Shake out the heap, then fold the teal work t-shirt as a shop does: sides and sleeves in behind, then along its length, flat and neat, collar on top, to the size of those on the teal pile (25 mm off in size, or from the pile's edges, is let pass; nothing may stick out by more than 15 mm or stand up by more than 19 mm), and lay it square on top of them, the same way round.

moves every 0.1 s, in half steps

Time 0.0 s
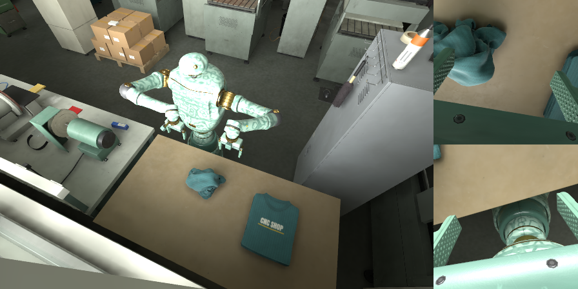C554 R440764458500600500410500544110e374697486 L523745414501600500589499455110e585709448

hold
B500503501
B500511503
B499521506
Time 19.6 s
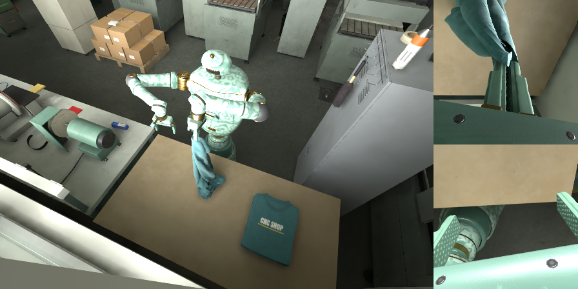C554 R422758462500600499402500521110e373701516 L477702405490597476464474411003e554668421

R501454502e504456505 L501454502500500500500e498456512
R500458500e504458505 L501458502e498460510
R500460500e504460505 L501460502e499462509
R501464502e503464503 L500462500e499464507
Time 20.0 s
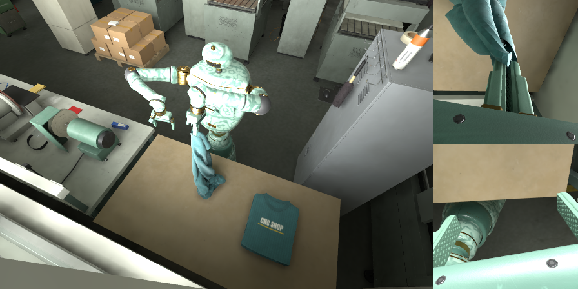C554 R422748462500600499402500521110e374691517 L477693405490597476464474411003e553659423

R501462502e503460503 L500460500e499462507
R500462500e503460503 L501460502e500462506
R502460499e503460503 L503460501e499462507
R502462499e503462503 L501464502e500464506
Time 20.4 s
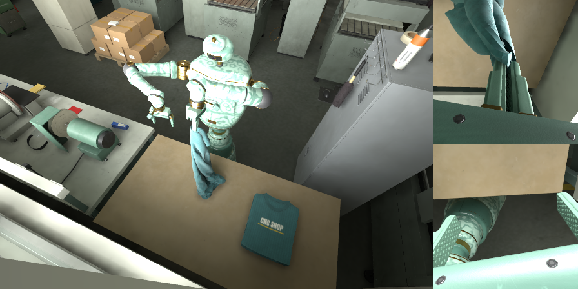C554 R422740462500600499402500521110e375683518 L477684405490596476464474411003e553651425

R501464502e503462503 L501464502e498464505
R501464502e503462503 L501462502e498464505
R500462500e503462503 L501462502e498464505
R500460500e503462503 L500462500e498462505
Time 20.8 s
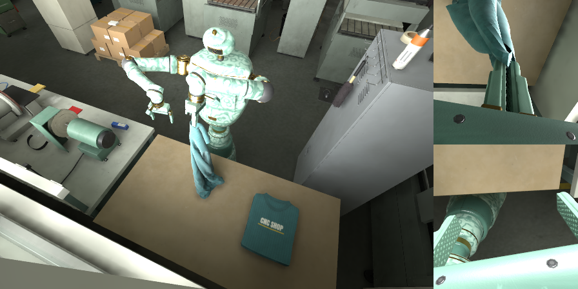C554 R422732462500600499402500521110e376674518 L477676405490596476464474411003e553643426

R500460500e502462504 L502460499e498462505
R500462500e503462503 L502460499e498464505
R501466502e502466504 L501464502e499466503
R501464502e501464502 L501464502e499464503
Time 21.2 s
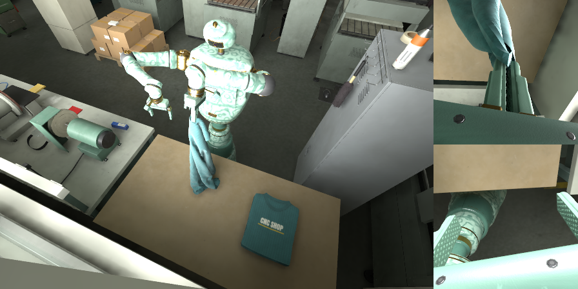C554 R422724462500600499402500521110e377666519 L477668405490596476464474411003e553635427

R501464502e503462501 L501464502e499462503
R500458500e503458501 L500458500e497460503
R500456500e503456501 L500456500e497458503
R500456500e503456501 L501456502e497458503
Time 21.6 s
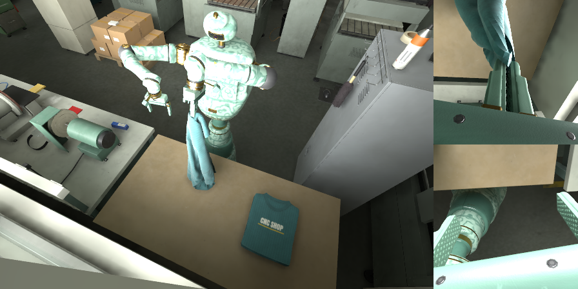C554 R422715462500600499402500521110e377657519 L477660405490596476464474411003e553626427

R501462502e503460501 L503460501e499460503
R501462502e501462502 L503462501e499462503
R501460502e501462502 L502460499e499462503
R500462500e502462499 L500460500e496462502
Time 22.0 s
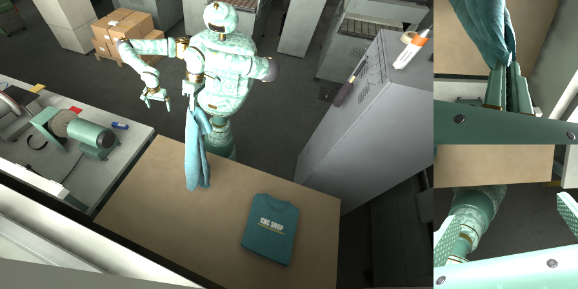C554 R422707462499600499402500521110e377648519 L477652405490596476464474411003e553618428

R500460500e502460499 L501460502e496462502
R501462502e502462499 L501462502e498464501
R503462501e500462500 L501462502e498462501
R502460499e502460499 L501460502e498460501
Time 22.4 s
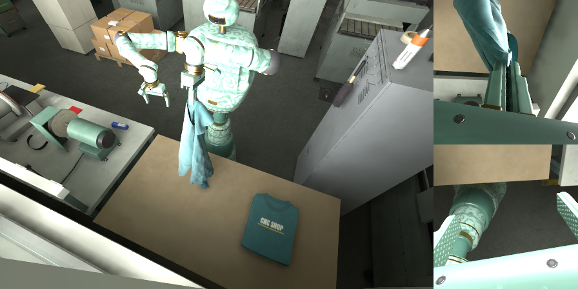C554 R422698462499600499402500521110e378640519 L477643405490596476464474411003e552610428

R500460500502500499500e500460500 L501458502e498460501
R501464502e500462500 L500462500502500499500e498462501
R501470502e500464500 L500470500e499464498
R501478502e499472503 L501478502e501474497
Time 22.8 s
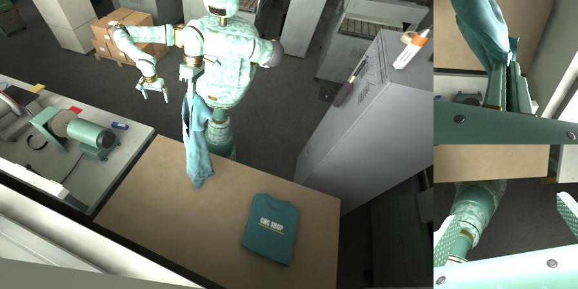C554 R422690461500600500402500521110e378631519 L477635405490597476464474410003e552601428

R501486502e499484503 L503484501e501486497
R500492500 Le500494500
hold
hold
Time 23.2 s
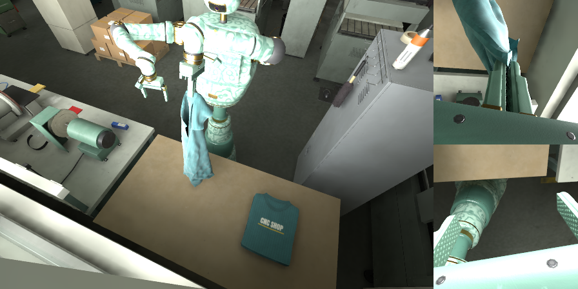C554 R422689461500600500402500521110e378629519 L477633405490597476464474410003e553599428

hold
hold
hold
hold
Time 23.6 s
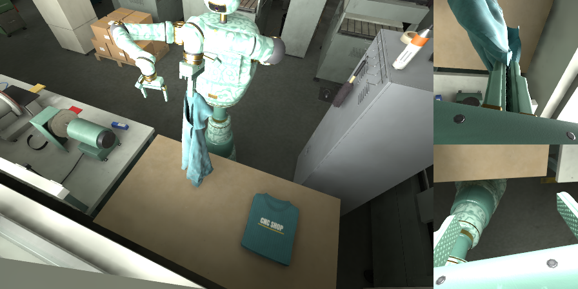C554 R422688461500600500402500521110e378629519 L477633405490597476464474410003e552599428

hold
hold
hold
hold
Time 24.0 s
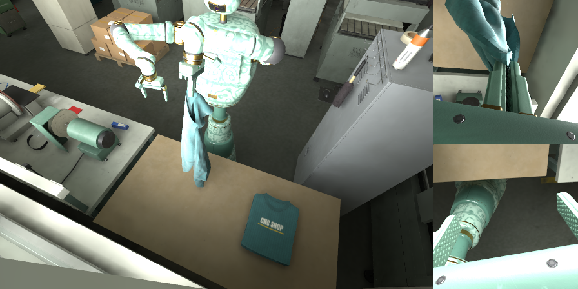C554 R422688461500600500402500521110e378629519 L477633405490597476464474410003e552599428

E501504
E504521
E509545
E512560
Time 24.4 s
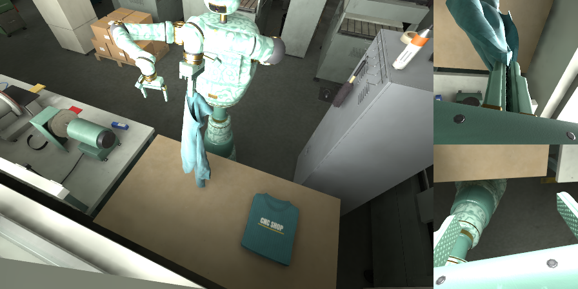C554 R422688461500600500402500521110e378629519 L477633405490597476464474410003e552599428

E511553
hold
hold
hold
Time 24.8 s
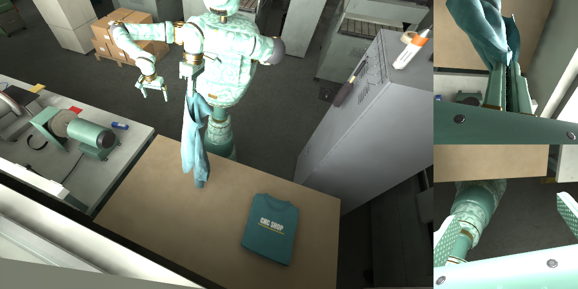C554 R422688461500600500402500521110e378629519 L477633405490597476464474410003e552599428

hold
hold
hold
hold
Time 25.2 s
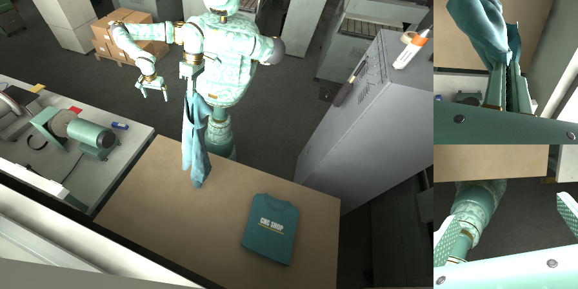C554 R422688461500600500402500521110e378629519 L477633405490597476464474410003e552599428

hold
hold
hold
hold
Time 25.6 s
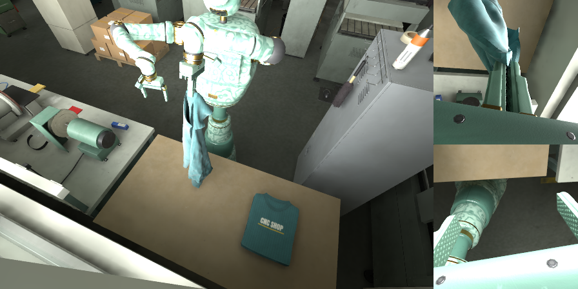C554 R422688461500600500402500521110e378629519 L477633405490597476464474410003e552599428

hold
hold
hold
hold
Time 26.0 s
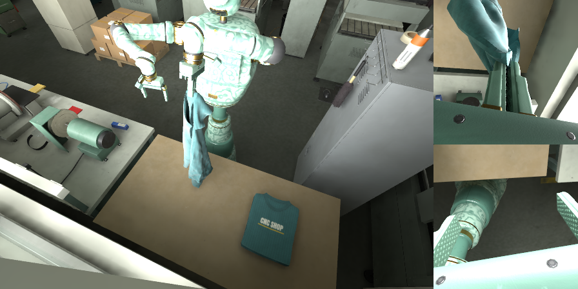C554 R422688461500600500402500521110e378629519 L477633405490597476464474410003e552599428

hold
hold
hold
hold
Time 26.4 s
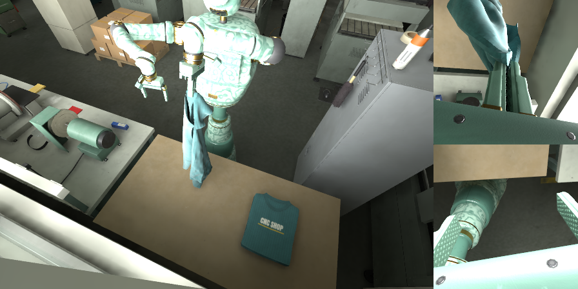C554 R422688461500600500402500521110e378629519 L477633405490597476464474410003e552599428

hold
hold
hold
hold
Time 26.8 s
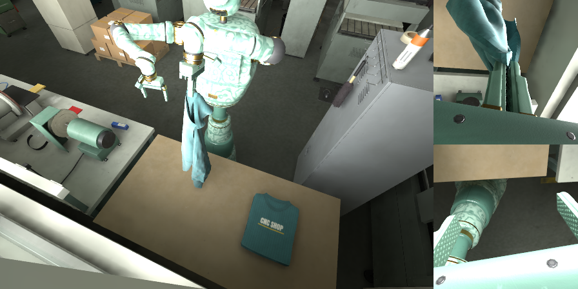C554 R422688461500600500402500521110e378629519 L477633405490597476464474410003e552599428

hold
hold
hold
hold
R500502500497498499500
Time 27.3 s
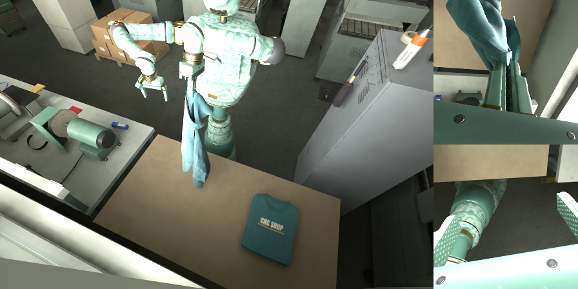C554 R422688461500600500402500521110e378629519 L477633405490597476464474410003e552599428

R501506497493496498500
R500510494488494496500
R499514490485490495496
R498518488481486494500
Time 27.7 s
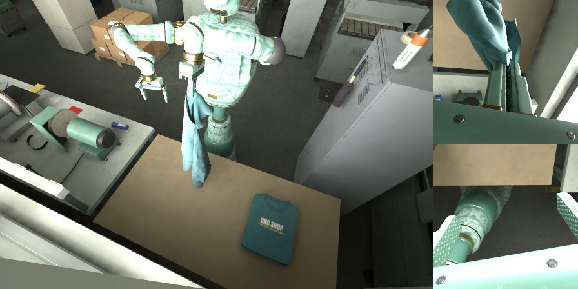C554 R422691460503600493401504515106e377632522 L477633405490597476464474410003e552599428

R500522487478486493500
R499522485478486491500
R497522486478484491497
R497522486478484491500
